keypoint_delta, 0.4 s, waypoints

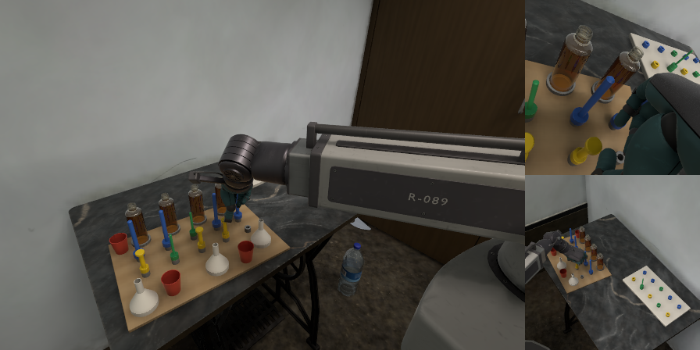R -83 408 540, -9 99 -5, -10 4 99, 12, tips 17 26 104, 17 69 105, 6 36 87, -8 32 78, -18 32 70. Base. Camera 499, 1 48 88, 100 -1 0

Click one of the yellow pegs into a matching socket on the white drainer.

R498507495499501503500501494t500500500i500500500m500500499r500500499l500500500 B500500500
